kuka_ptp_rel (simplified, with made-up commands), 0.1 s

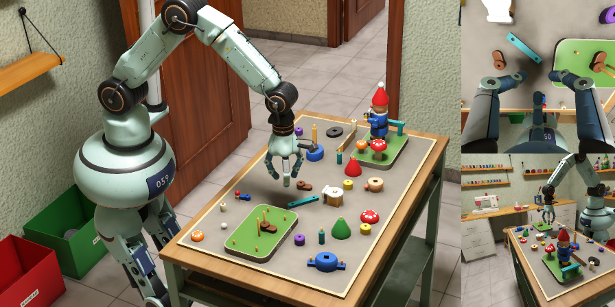R joints -4 32 98 -2 44 124, 513 35 112, 1 -2 -100, -48 -88 1, 40, tips 0 -28 147, 24 14 147, -24 14 147. Torso joints 306. Base. Camera 1229 -1314 1126, -47 71 -52, 86 51 -9

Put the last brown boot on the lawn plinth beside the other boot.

PTP_REL {A1 -2.37, A2 1.39, A3 -0.61, A4 -0.34, A5 -0.58, A6 2.34}
GRIP(40.0)
